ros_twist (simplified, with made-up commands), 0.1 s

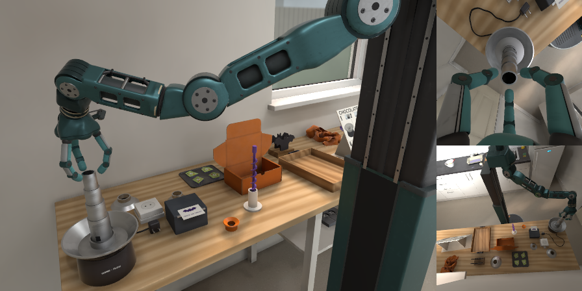R 630 -281 1089, -1 -2 -100, -37 93 -2, 46, tips 0 -31 152, 27 16 153, -27 16 152. Base. Camera 565 438 1387, -36 -86 -36, -92 39 -3

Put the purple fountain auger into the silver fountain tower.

twist: {linear: {x: 0.001, y: 0.000, z: 0.115}, angular: {x: 0.00, y: 0.00, z: 0.00}}
gripper: {position: 0.038}
thumb: {thumb_x: 0.000, thumb_y: 0.000, thumb_z: 0.000}
index: {index_x: 0.000, index_y: 0.000, index_z: 0.000}
middle: {middle_x: 0.000, middle_y: 0.000, middle_z: 0.000}
cmd_vel: {linear: {x: 0.000, y: 0.000}, angular: {z: 0.00}}
